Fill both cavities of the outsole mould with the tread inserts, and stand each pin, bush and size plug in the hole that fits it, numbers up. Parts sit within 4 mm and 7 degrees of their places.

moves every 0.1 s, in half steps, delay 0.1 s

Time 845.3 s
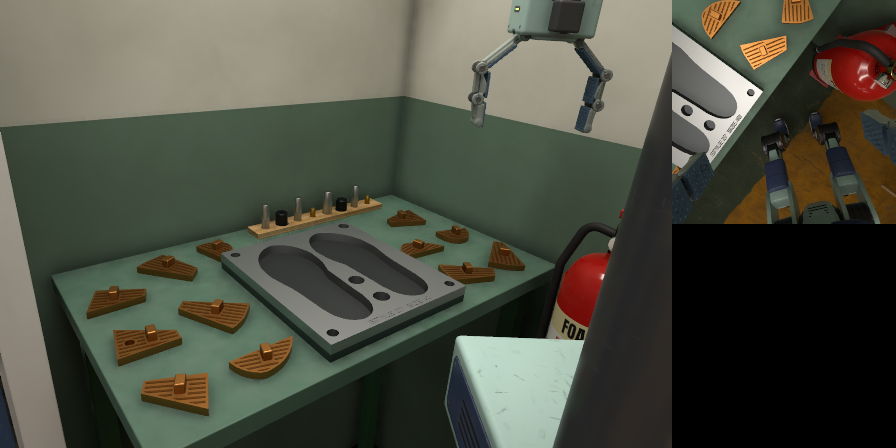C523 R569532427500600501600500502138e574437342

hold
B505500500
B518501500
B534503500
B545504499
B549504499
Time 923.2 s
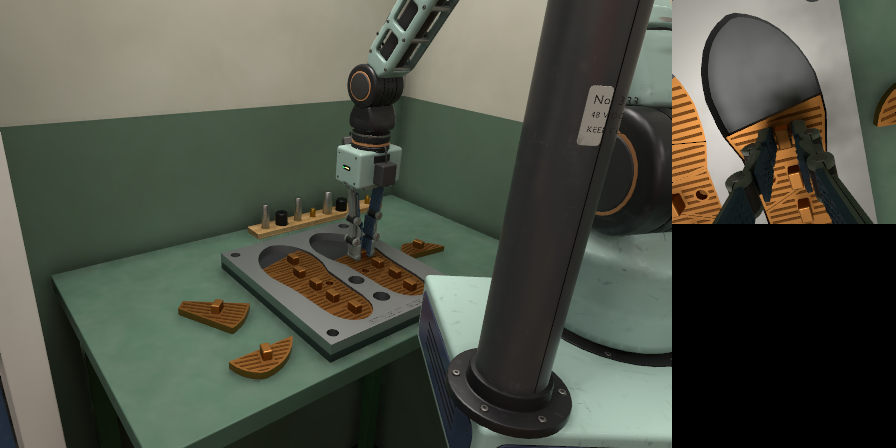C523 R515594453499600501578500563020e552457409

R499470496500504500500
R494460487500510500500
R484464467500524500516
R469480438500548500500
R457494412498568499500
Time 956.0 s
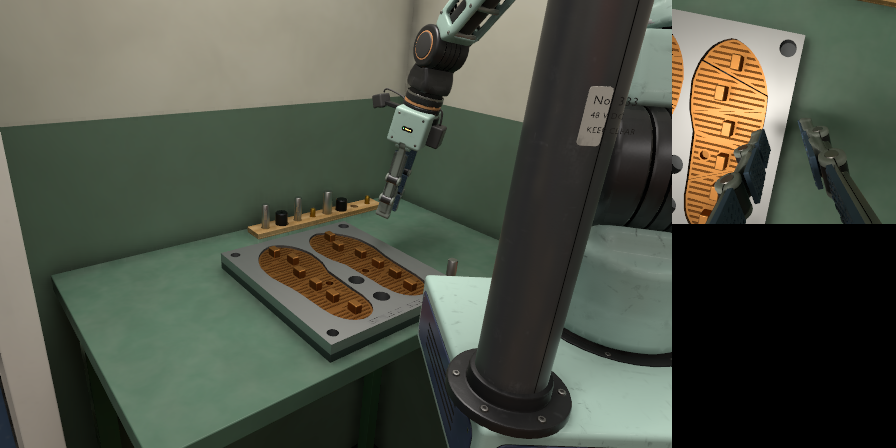C523 R525578471481598509544500590033e575452405

R421500623502538501500
R425500619503536499500
R426498616504536499500
R436500600504532501500
R449502582504526501500
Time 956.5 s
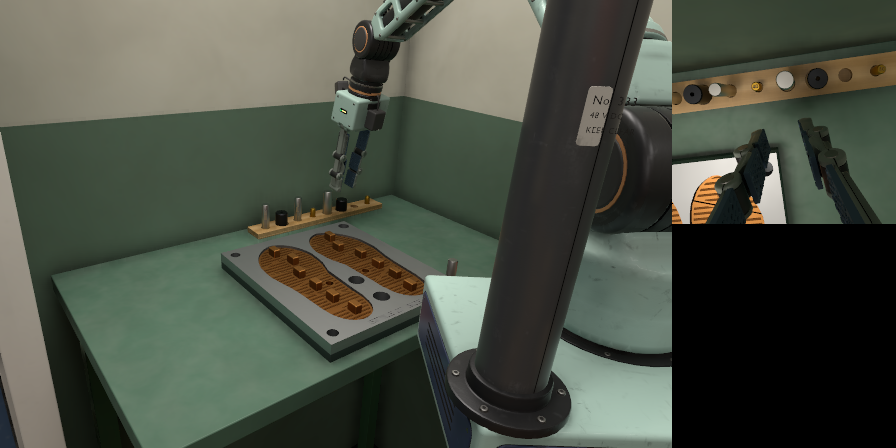C523 R505578503486598515571500570033e556469422

R468508552502516501500
R487514525
R498512510504502501500
R501510503
hold
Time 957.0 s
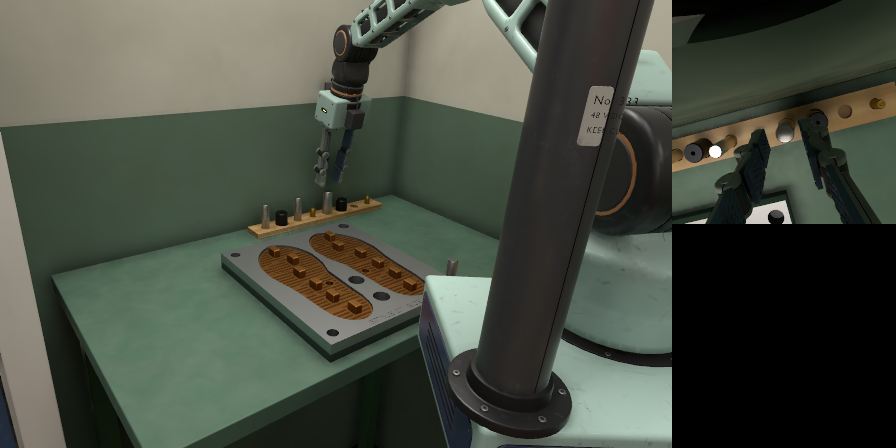C523 R499580512487598517578500562033e548481429

R500502500
hold
hold
R500510500
R500520500
R500530500
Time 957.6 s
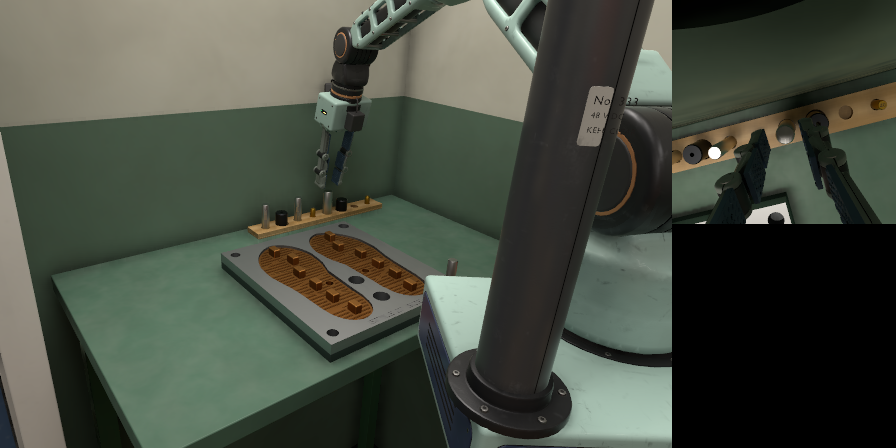C523 R499582512486598518578500562033e548481429

R500532500
R500526500
R500518500500500500476
hold
R500504500
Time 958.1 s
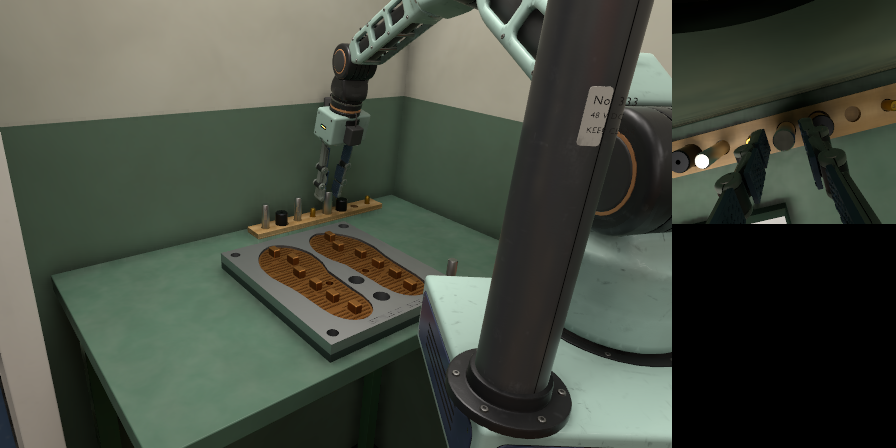C523 R499589512487598517578500563032e547484430

hold
hold
R500486500
R501472498
R503456492
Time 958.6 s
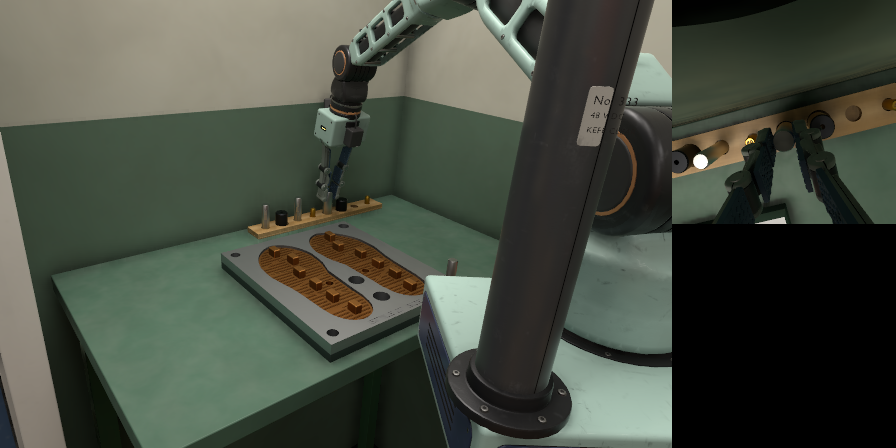C523 R499588512487598517578500563020e547484430

R507454481
R512466460
R519488437
R524498422498500499500
R529498415
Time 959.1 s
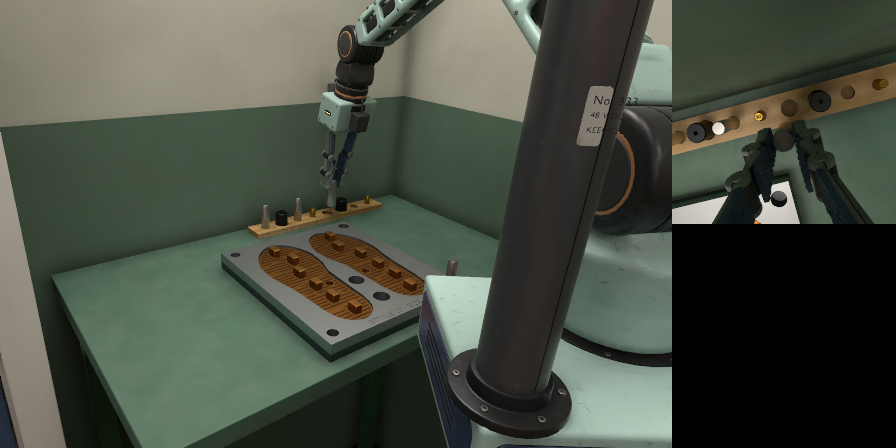C523 R501580504486597518578499563020e551472423

R527498420
R520500433
R512502455
R506502477
R503504491
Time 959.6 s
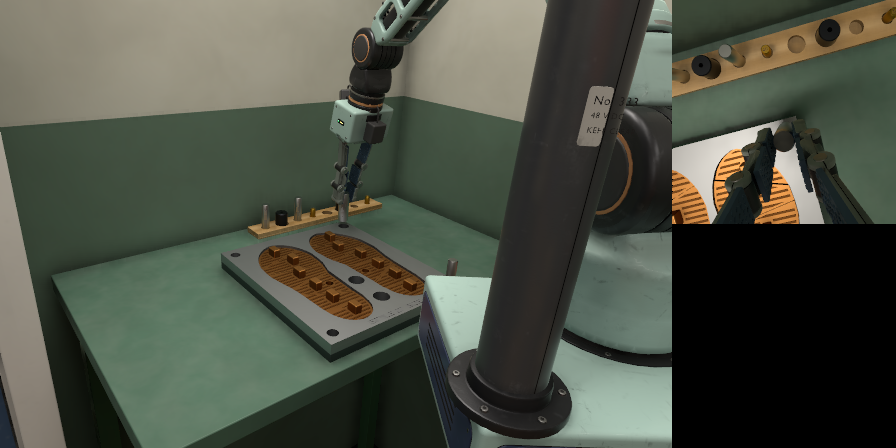C523 R507580485487597518578499562020e555460413

R501504498
hold
hold
hold
hold
R501502503
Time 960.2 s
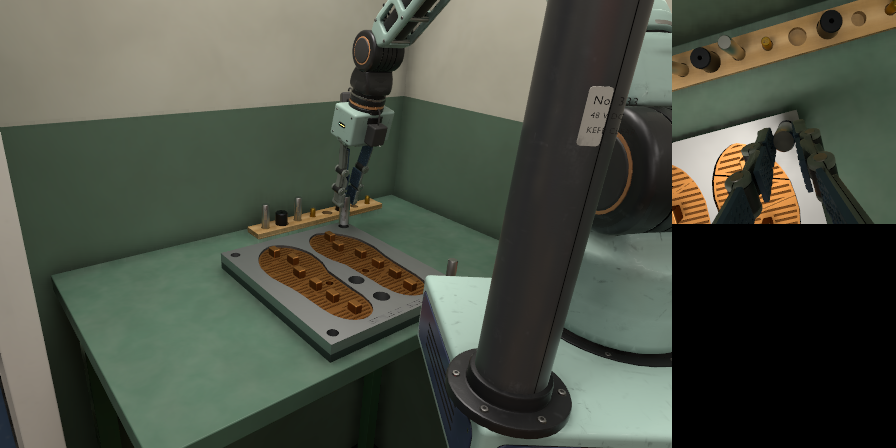C523 R508581484487598517578500562020e555460413

R501506503502500501500
R499508502
R500510500
R501512498
R501512498
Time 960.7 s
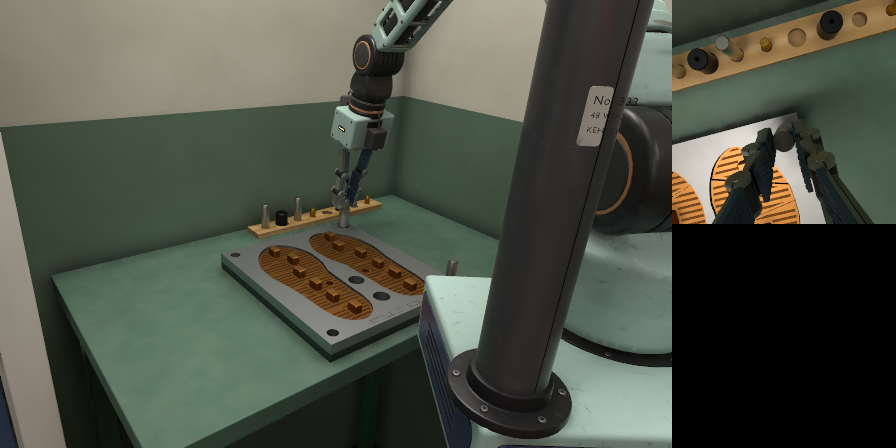C523 R508583484486597518578499562020e554460414

R500500500500500500500
hold
hold
hold
hold
hold
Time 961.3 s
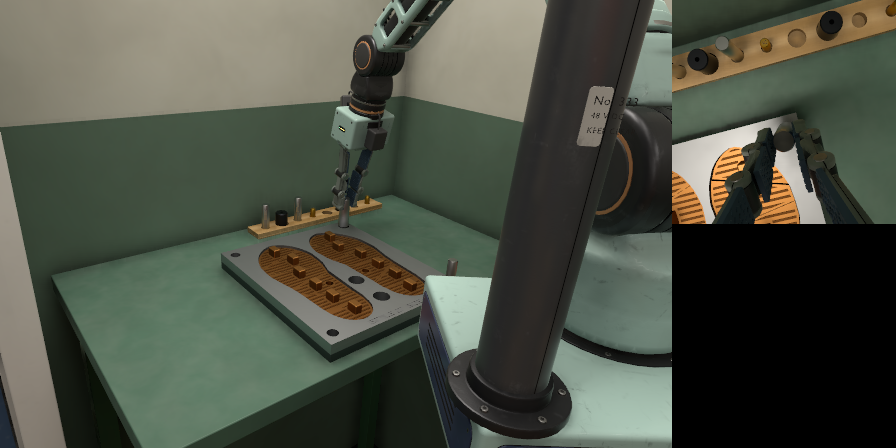C523 R508583484486597518578499562020e554460413

R501496498
R501492498
R500492500498500499500
R500494500
hold
R501496498
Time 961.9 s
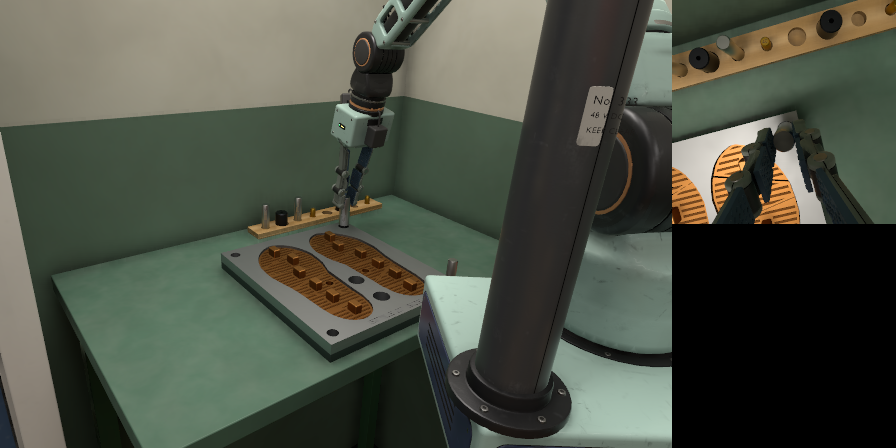C523 R508582484487598517578500563020e555460413

hold
R500498500
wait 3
R500502500
R499504502499500502500
R499508502
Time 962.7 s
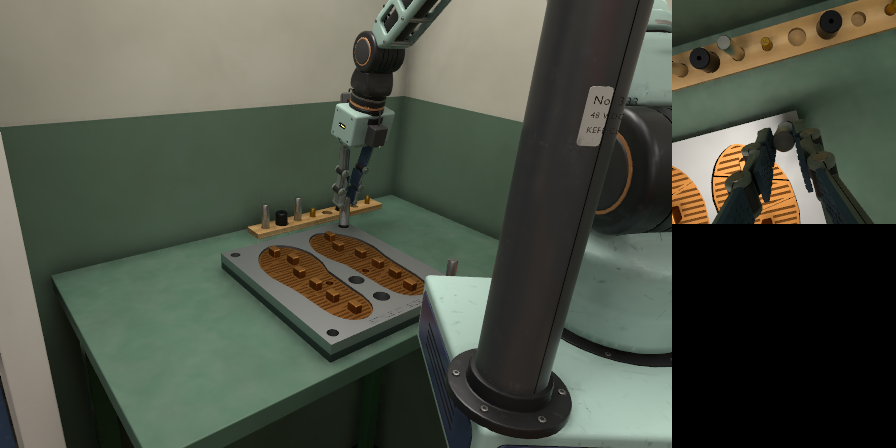C523 R508582484487598517578500562020e555460413

R500510500
R500510500
R500510500
R500510500
R500510500
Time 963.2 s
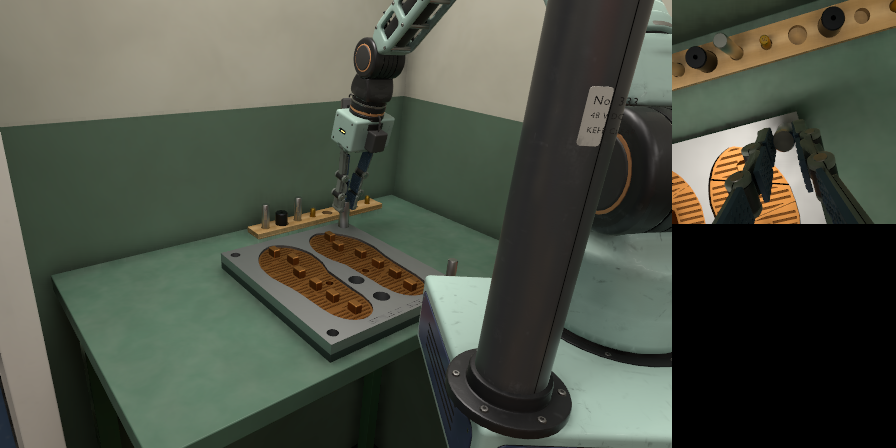C523 R508584484486598517578501562020e555461415

R500510500
R500510500
hold
hold
R500502500500500500510
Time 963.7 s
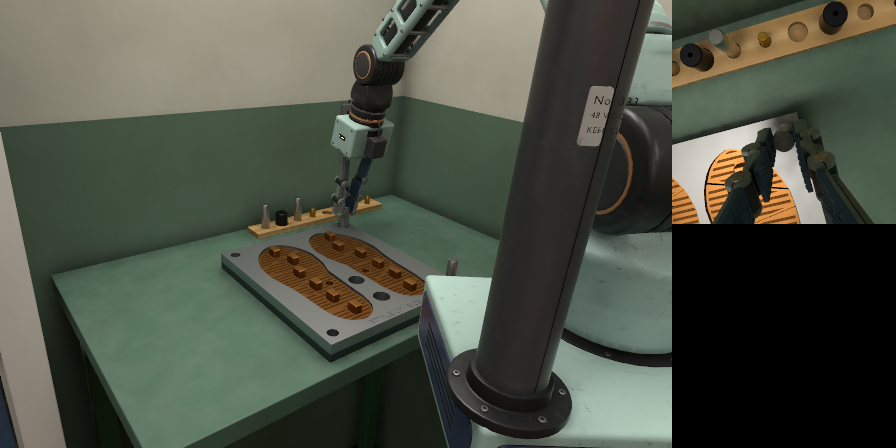C523 R508587484486598517578500563020e554462416

R500502500500500500509
hold
hold
hold
R500490500
R500476500
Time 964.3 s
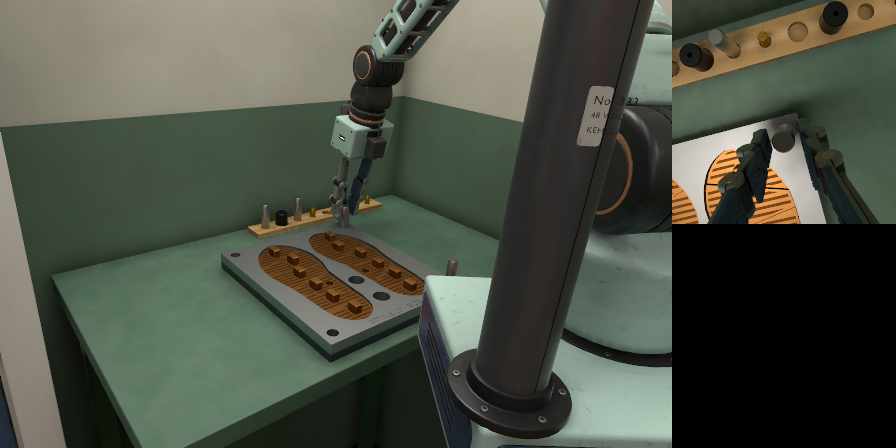C523 R508587484486598517578500563029e554462416

R495462502
R487458508
R469470521
R448488532
R431500543
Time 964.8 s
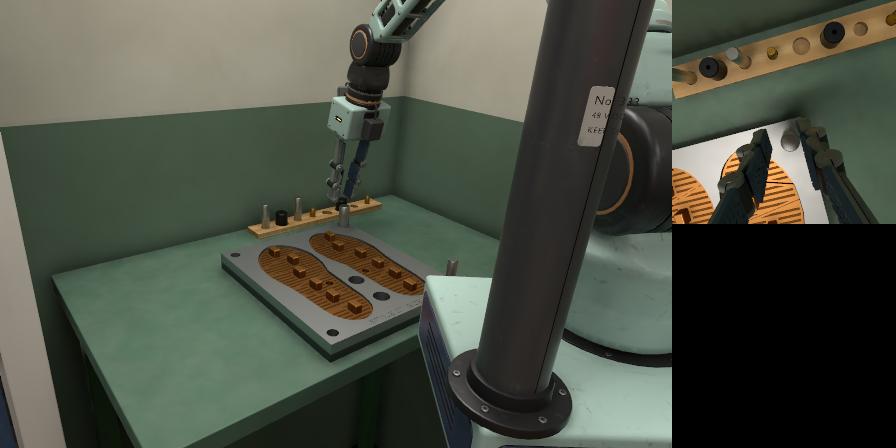C523 R504578486486597517578500562029e554461414

R425500549501500498500
R431500543
R440500538
R458504527
R477512515
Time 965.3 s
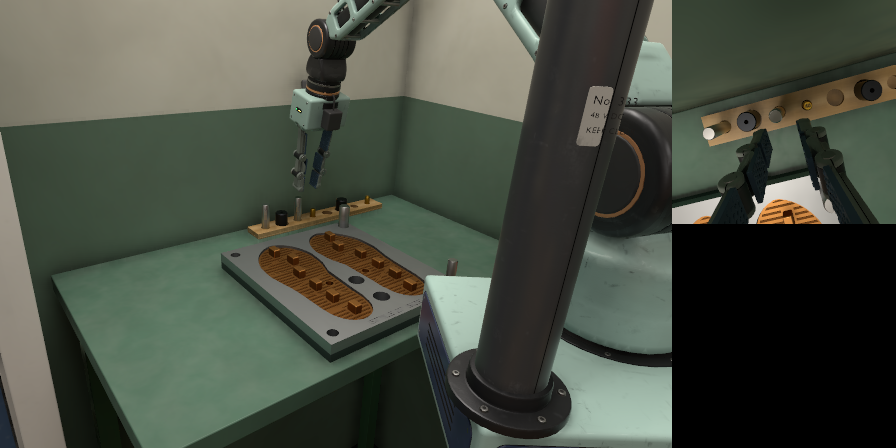C523 R486578497487598516578500562029e542473421

R492514505
R497512503
R500506500
hold
R500500500
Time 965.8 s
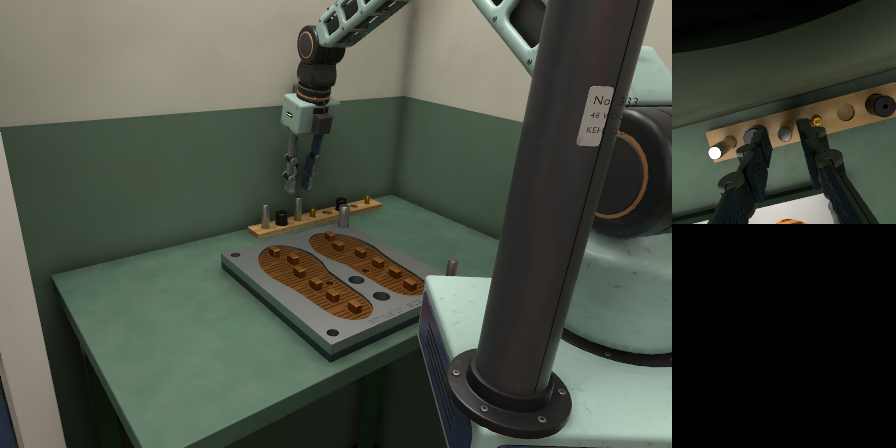C523 R483581500487598517578500562029e540477423

hold
hold
R500506500
R500516500
R500526500
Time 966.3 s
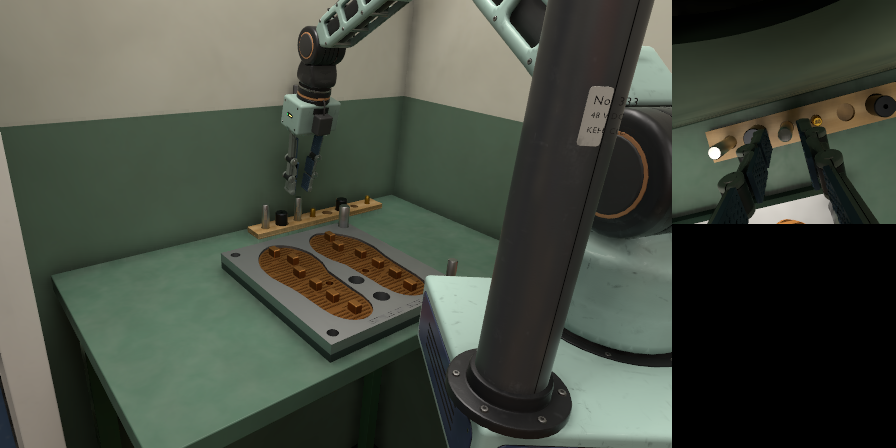C523 R483581500487598517578500562029e540477423

R500532500
R501530498
R501522498500500500478
R500512500
hold
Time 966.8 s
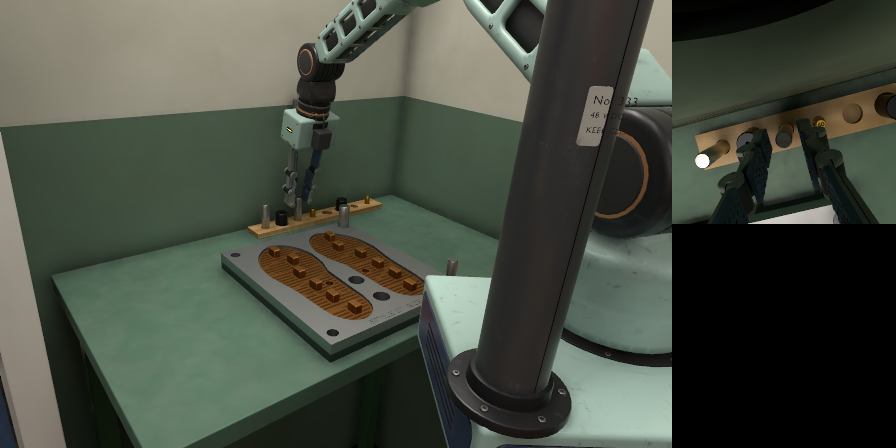C523 R483588499487598517578500562029e539480425

hold
hold
Re512502507
Re527506514
Re532510518
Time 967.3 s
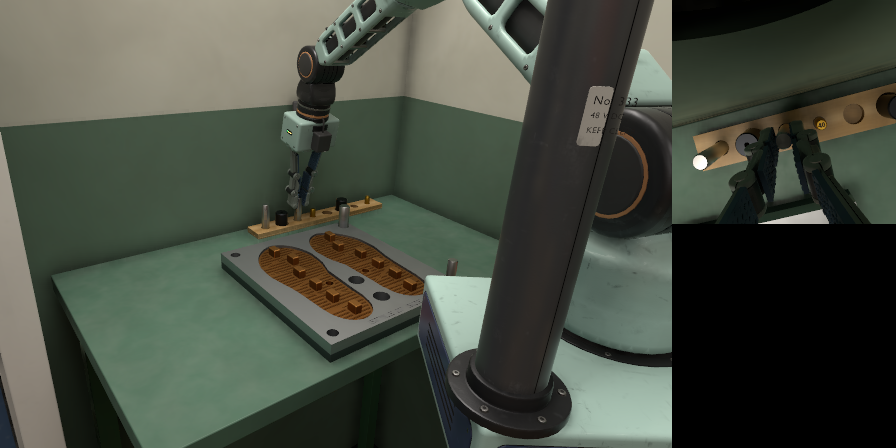C523 R483589499487598517578500563015e540480425

R500502500e534514519
Re534516519
R500496500e531512515
R501484498499500502500
R502466488499502502500
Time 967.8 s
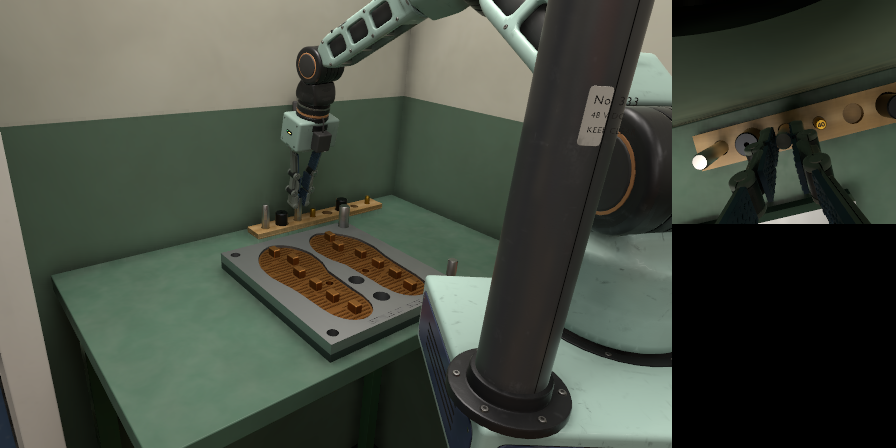C523 R483589499487598517578500562015e548484430

R505440462500508500500
R512430432500516500500
R520450397500524500500
R525478373498530499500
R526494363498532499500
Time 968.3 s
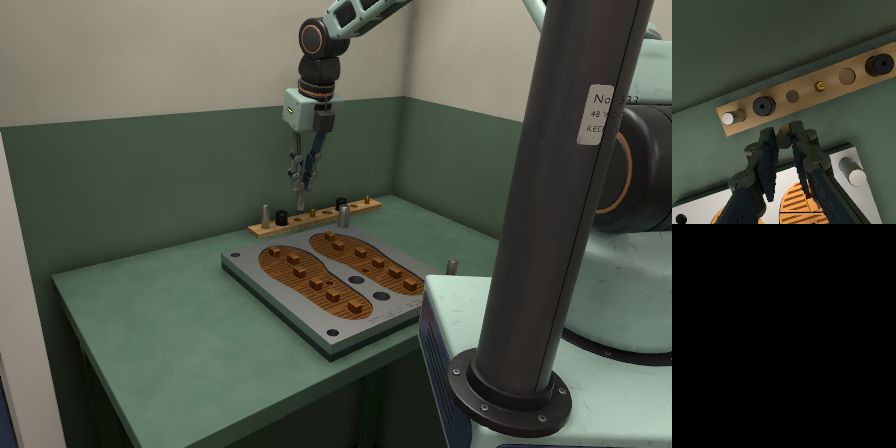C523 R486576485487597519585500553015e551467419

R525498360496532499500e495432415
R527500361496532499500e494444417
R525500362497532497500e491450414
R525500360499532497500e492454412
R525500360498532499500
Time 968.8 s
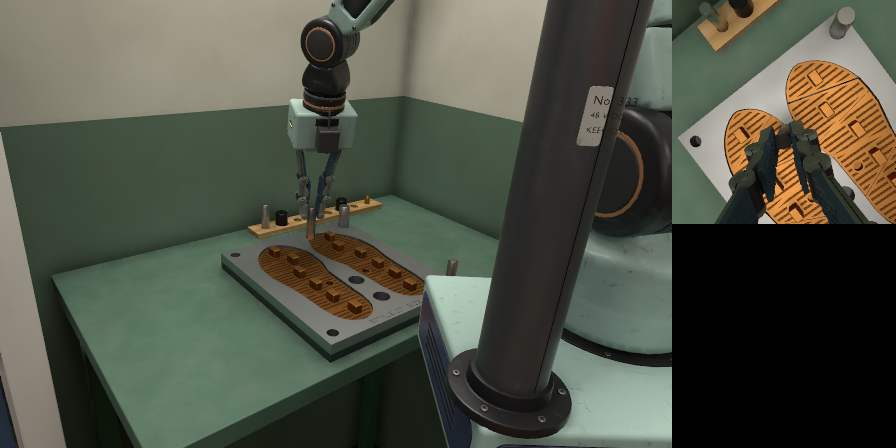C523 R493576448494597521597501526015e550448395

R527500361496532499500
R524500364496532499500
R525500362498532499500
R524500368498530499500
R519502390498526499500
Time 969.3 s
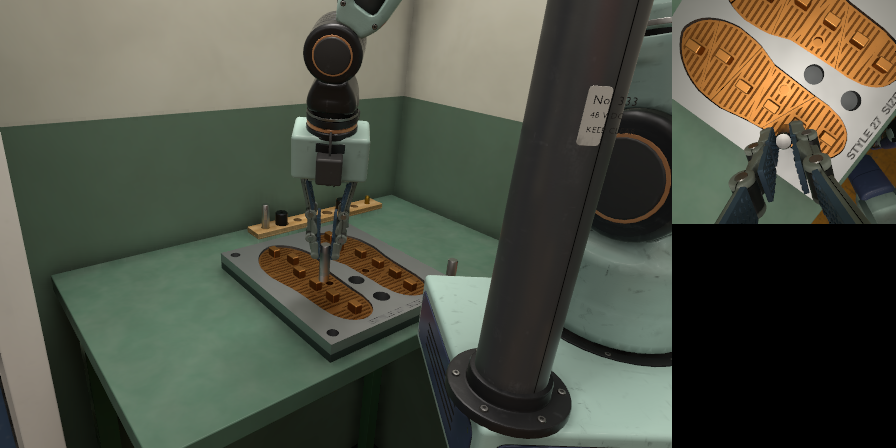C523 R500576410500598522600501496015e551439372

R512508419496520499500
R506520453496512499500
R501526481
R498524495
R498516499
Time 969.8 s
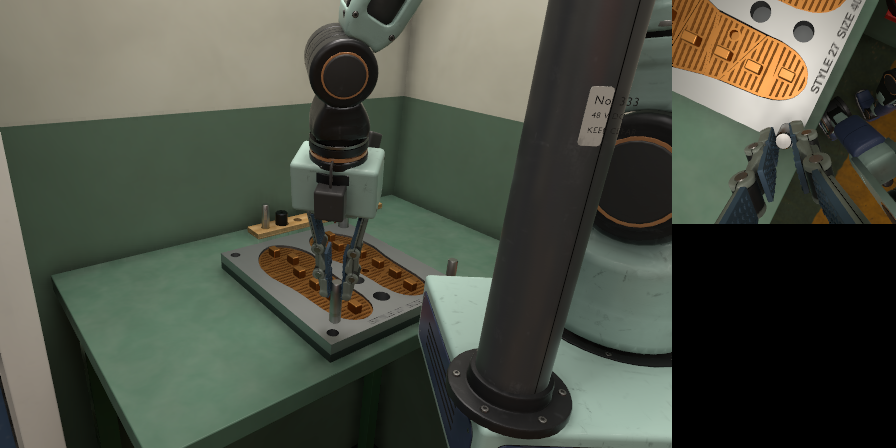C523 R504579392504598521598500481015e550438366

hold
hold
R500500500
hold
hold
R501504498502500501500
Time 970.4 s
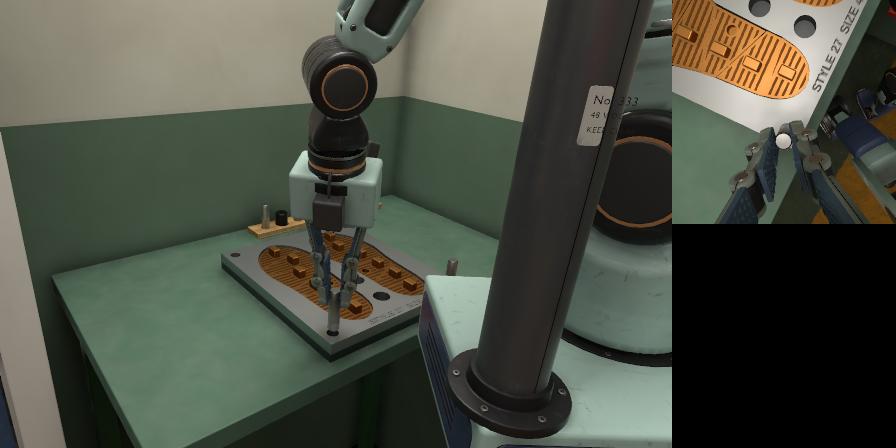C523 R503581392504598520598500481015e548439368

R499508497
R498510499e491506514
R500510500
R500510500
R501510498
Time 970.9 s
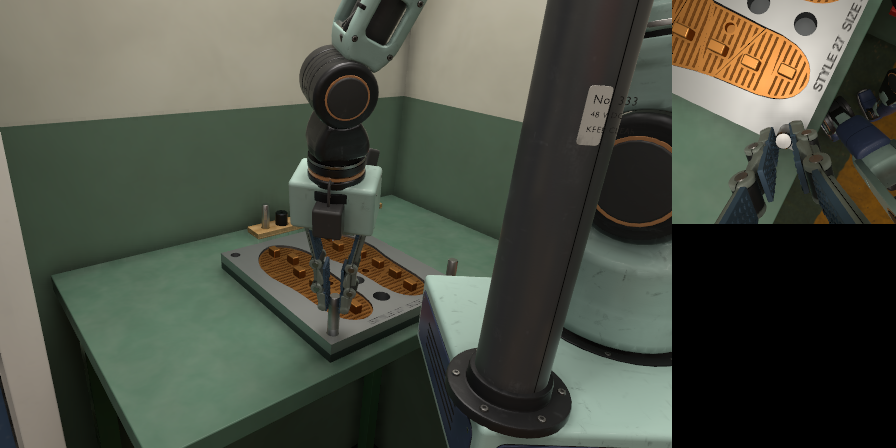C523 R503584392503598521598501481015e546440370

R500510500
R500512500
R500512500
R500508500
hold
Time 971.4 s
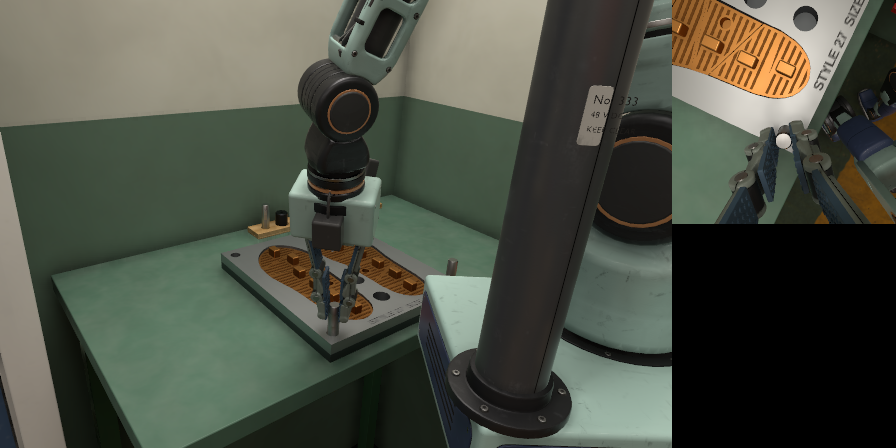C523 R503587391503598521598501481015e543441372

R500500500
hold
hold
R500502500500500500510
R500502500500500500509
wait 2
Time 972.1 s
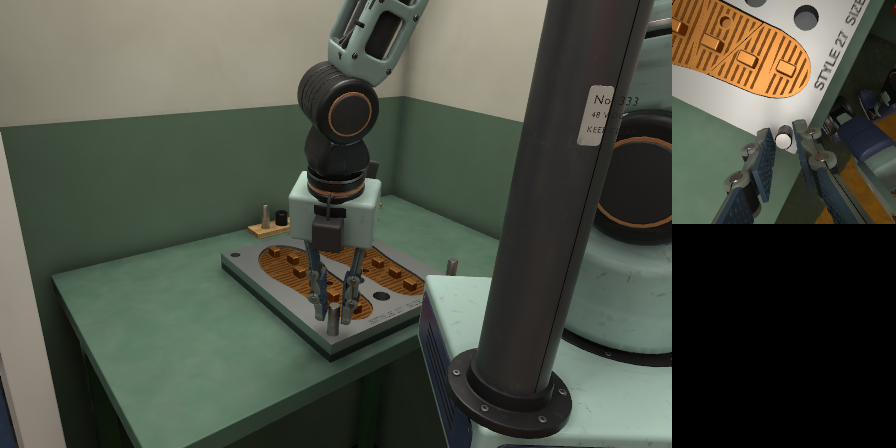C523 R503587391503598521598501481024e542441372

R500498500
R499488502
R499476502
R499464502
R499458504501498498504
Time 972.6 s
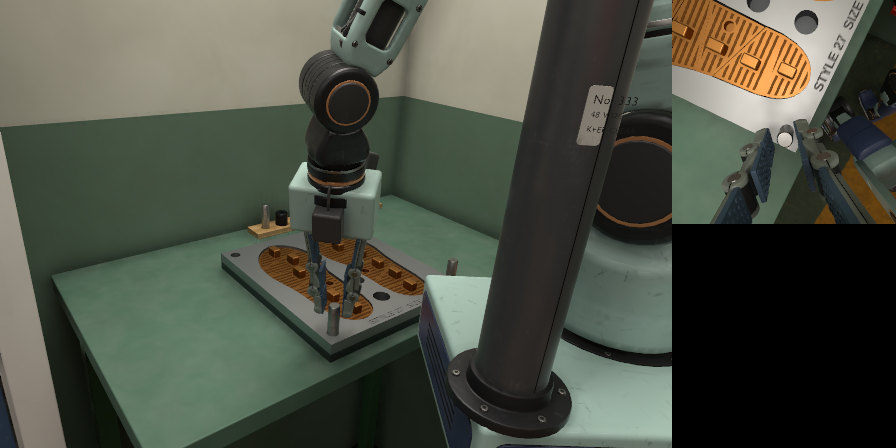C523 R503584392503598521598501481024e545440370

R492470523501494498500
R484488545500488500500
R470498576498480499500
R461500603500474500500
R456500620500470500500
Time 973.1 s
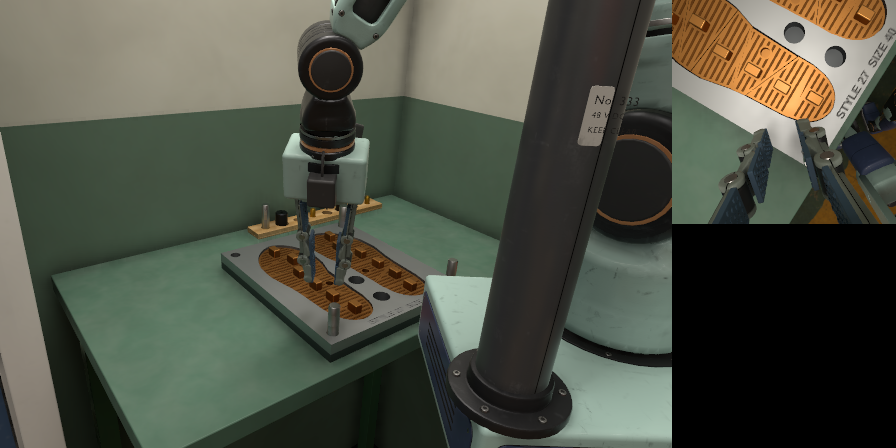C523 R498578404501598521600500492028e549439371

R454500626500466500500
R454500626502466501500
R454500622502468501500
R452498625501466503500e503544586
R452500627501466503500e506552589
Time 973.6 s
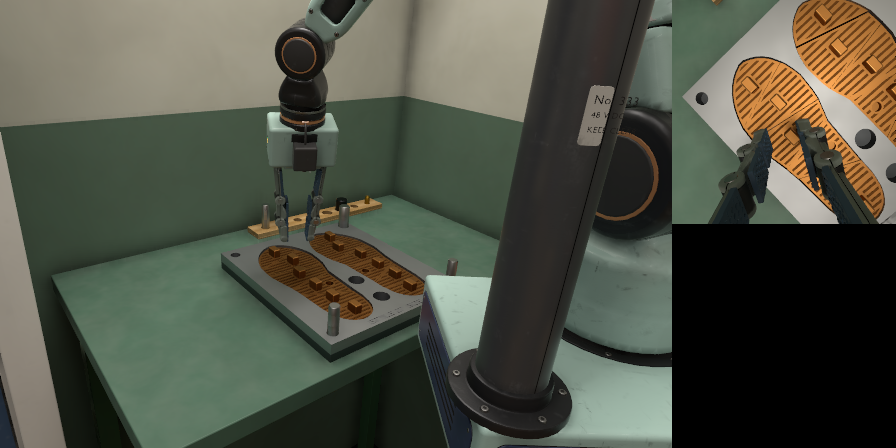C523 R486578437495598520597500523028e545447391

R454500626502468501500e502558584
R452500627502466501500
R452500625501466503500
R453500623501468503500
R461502603504474501500
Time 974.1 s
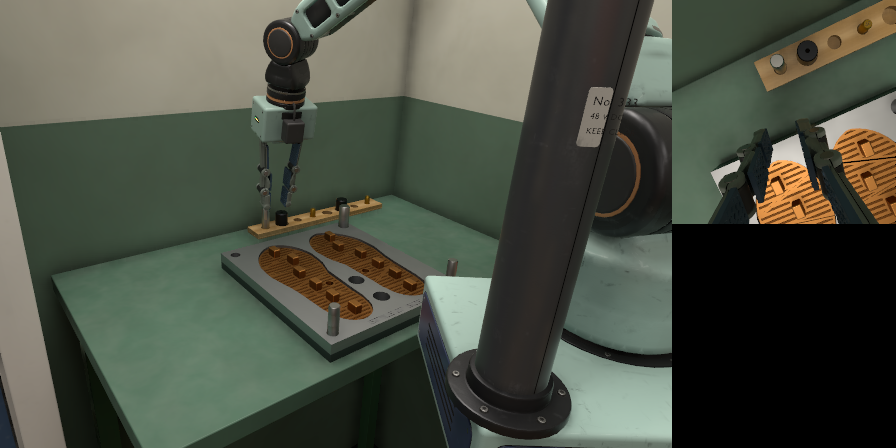C523 R474578472489598517586501551028e546465415

R468504578504480501500
R478506548504486501500
R489512524
R495512507502498501500
R497510501
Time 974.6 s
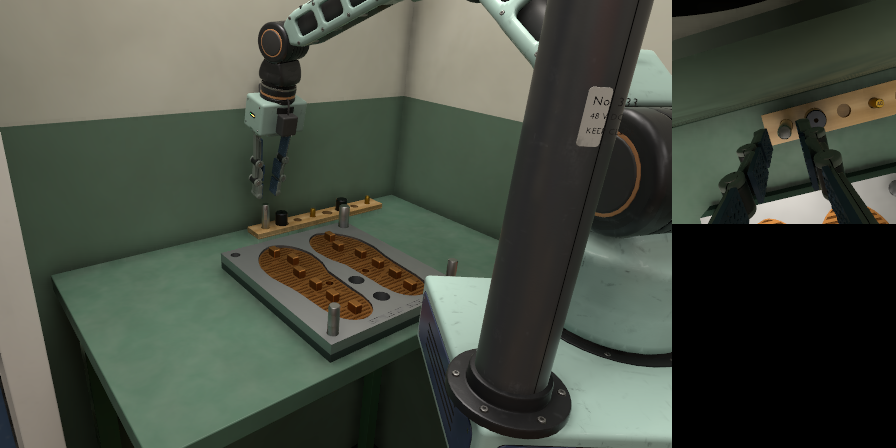C523 R468580487487598516578500562028e542479425

hold
hold
R501500498
hold
R500502500
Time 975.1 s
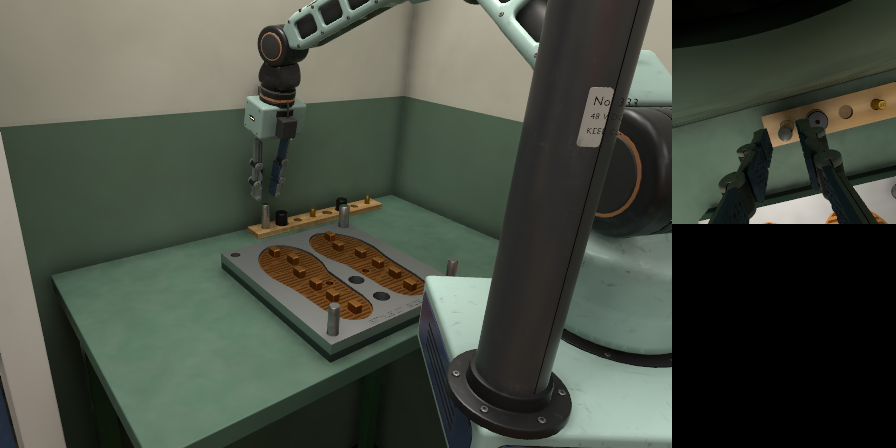C523 R468581487487598517578500563028e542480425

R500510500
R501518498
R501528498501500503500
R501534498
R500528500
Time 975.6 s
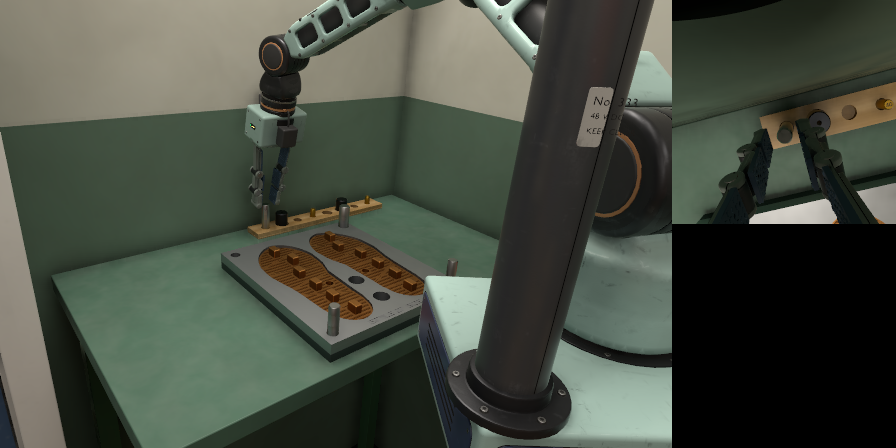C523 R468586487486597517578500563028e542481426

R498518499500500500479
R498510499
R500506500
hold
hold
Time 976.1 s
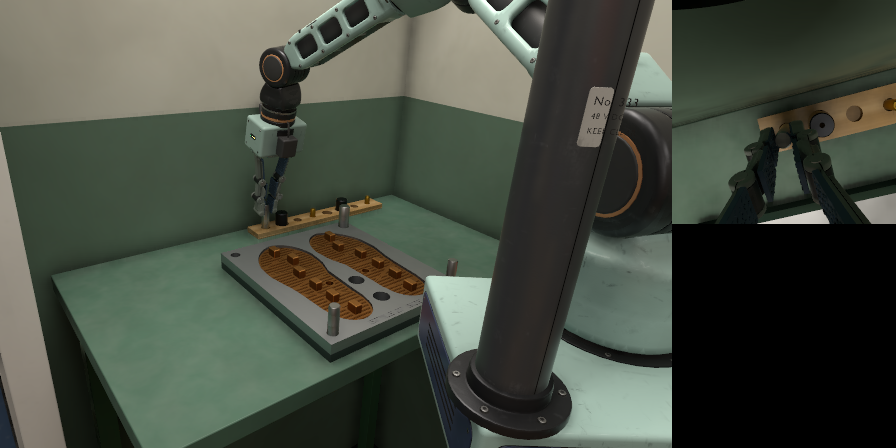C523 R468589487486597517578500563015e541482427

R501488498
R499472491e508486496
R494456470
R491452448
R486468422
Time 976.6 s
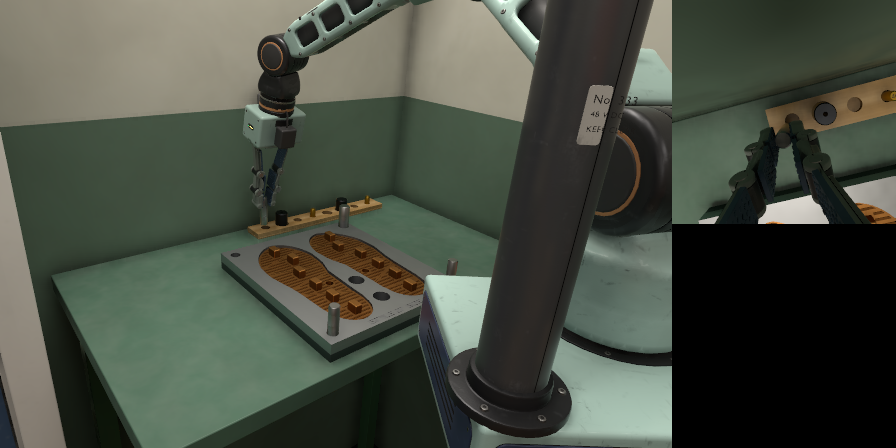C523 R467583482486597517578500563015e542479425

R482488404498500499500
R481500393
R481500395
R482498404499500497500
R484500415e489480472
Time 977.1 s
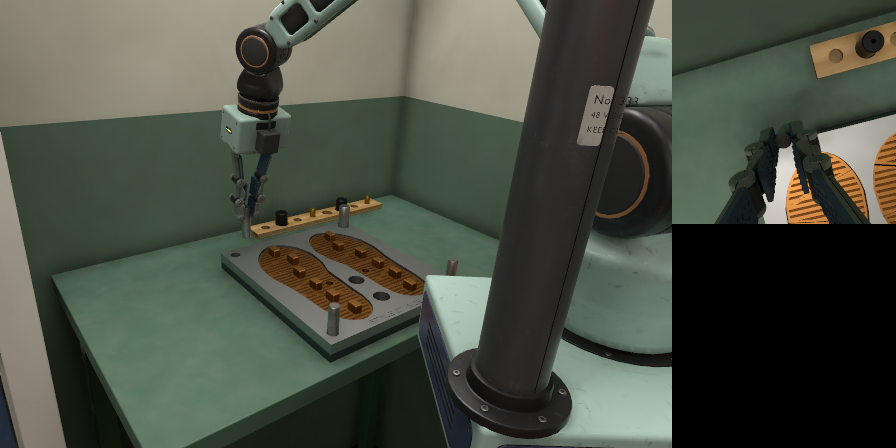C523 R462580456486597517578500563015e540465414

R490502445e495490485
R497504473e496496494
R498504489496498501500e498500499
Re499502502
R499502502500500500500
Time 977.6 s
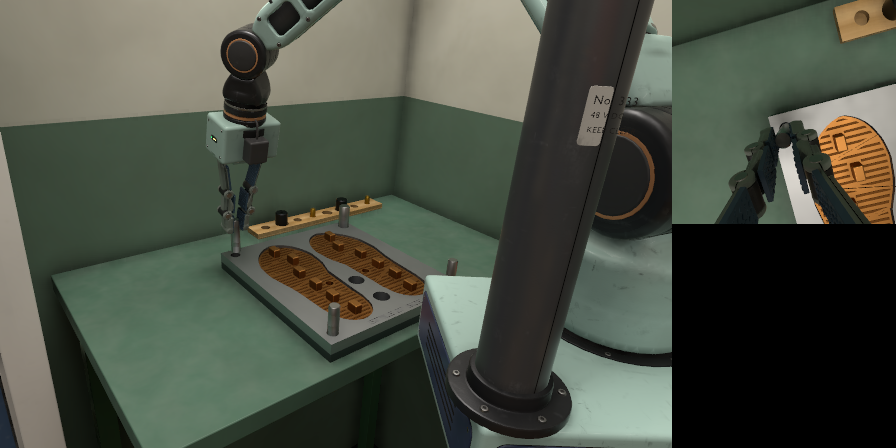C523 R460581445487598516578501563015e538462409

hold
hold
hold
hold
R501502498501500503500
R499506497501500504500
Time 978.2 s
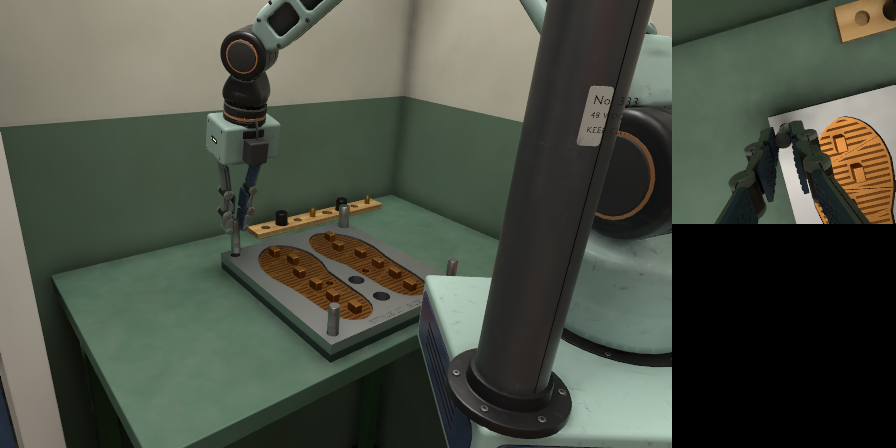C523 R460581446486598516578500563015e537462409

R501510498
R501512498
R500512500
R500510500502500501500
R500510500
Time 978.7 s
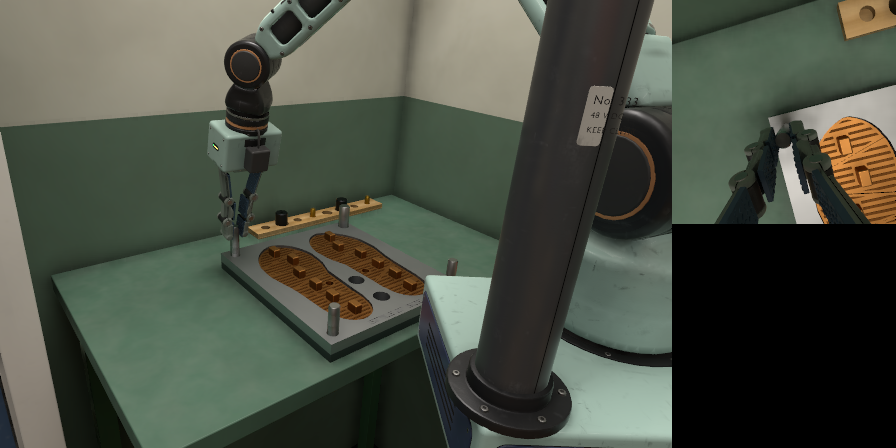C523 R460584445485597516578502563015e537463409

R500510500
R500510500
R500510500
hold
hold
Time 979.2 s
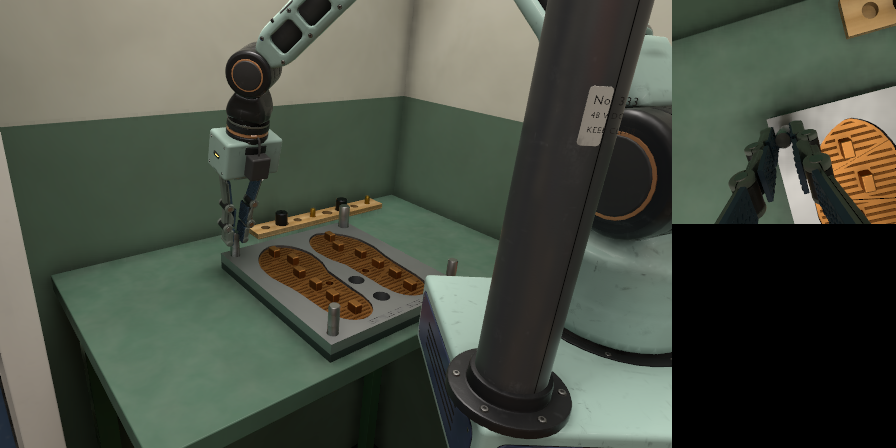C523 R460587445484597517578501563015e536464410

hold
R500502500500500500510
R500502500500500500509
hold
hold
hold
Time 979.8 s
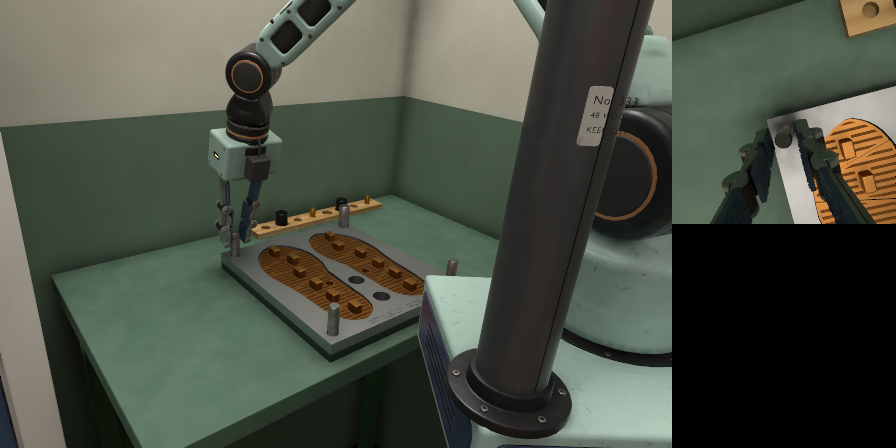C523 R460587445484597517578501563024e536464410

R500492500
R500480500
R502466505
R503456514500500500514
R510466536
R521486561
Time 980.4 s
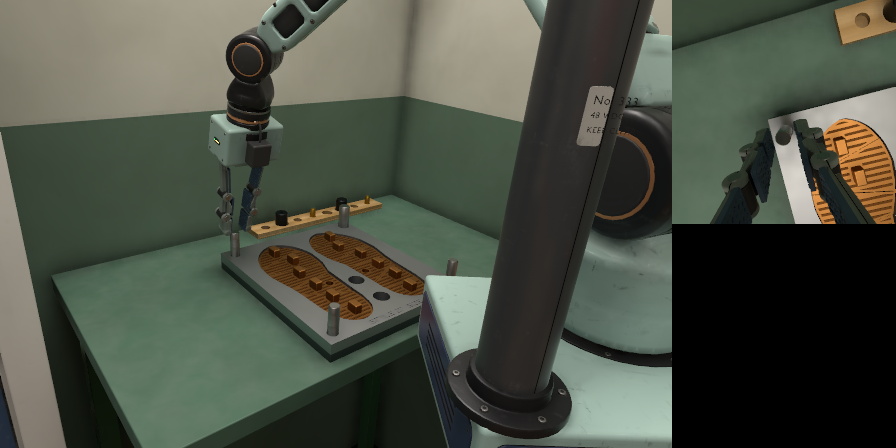C523 R461580447484597517578501563025e539461408

R527498584499500497500
R531500596e523534547
R531500601e526538546
R533500601e521540542
R532504599e515542540
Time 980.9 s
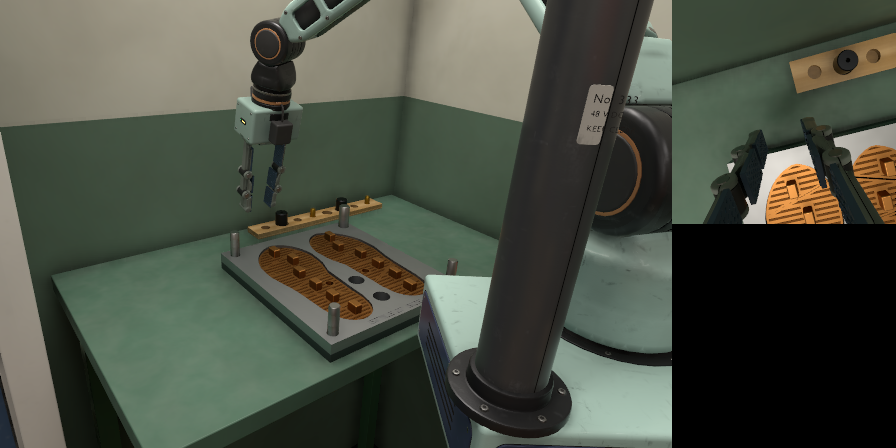C523 R468578469486598517578501563038e545468418

R531510596501502498500e510546538
R525520577
R518530556
R509532529
R504530512
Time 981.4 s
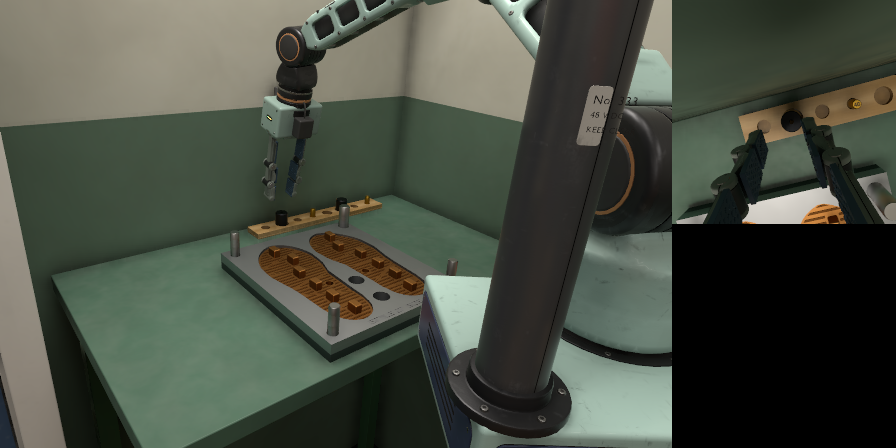C523 R475582491487598516578501562038e547480428

R499522502
R500514500502500501500
hold
R500500500
hold
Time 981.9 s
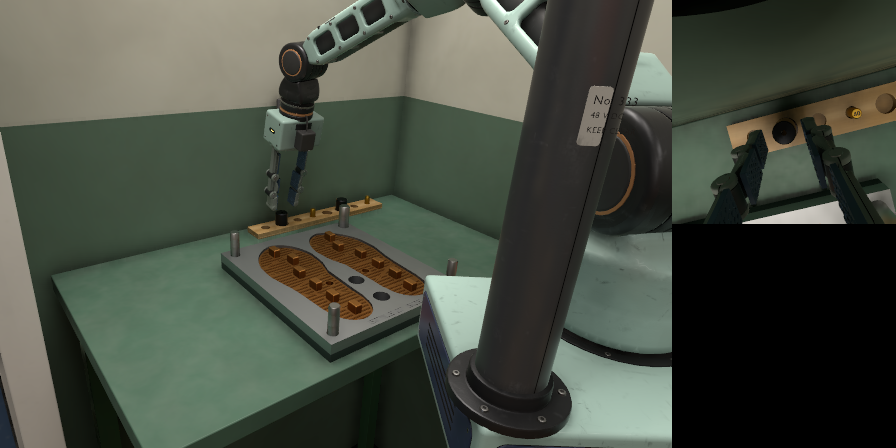C523 R476587493486598517578500562038e546483429

hold
R498508499
R498518499
R498526499
R500528500
R498524499
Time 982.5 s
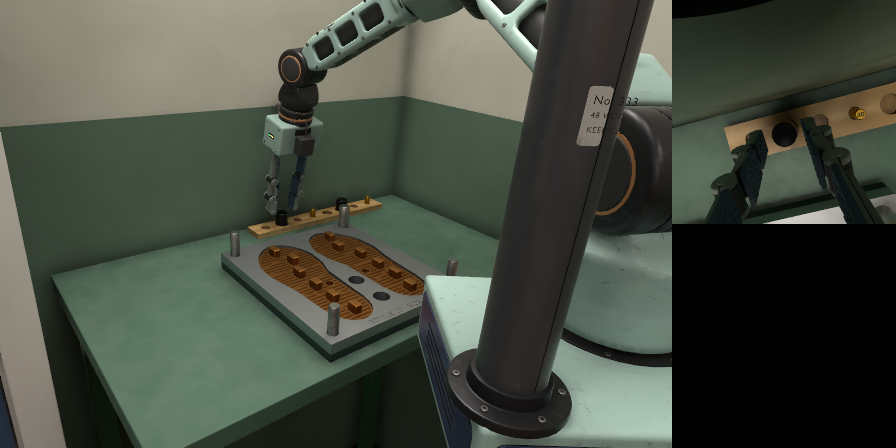C523 R475591493486598517578500562038e546484430

R498516499500500500476
R500506500
hold
R500502500
R500502500
